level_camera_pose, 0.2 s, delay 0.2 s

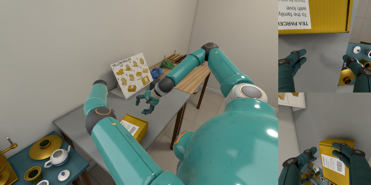R 20 522 651, -48 83 30, 70 56 -44, 39, tips 0 -29 146, 12 27 147, -12 28 146. L -200 586 568, -7 99 -13, -54 -14 -83, 96, tips 0 57 146, 12 -56 147, -12 -56 146. Base. Camera 679, 1 54 84, 100 -2 0
R505631413452583530570556456039t500500500i500500500m500500500 L450646392493599487446486417096t500500500i500500500m500500500 B500500500

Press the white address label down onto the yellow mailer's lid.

R505631413452583530570556456040 L447644388493599487446486417096
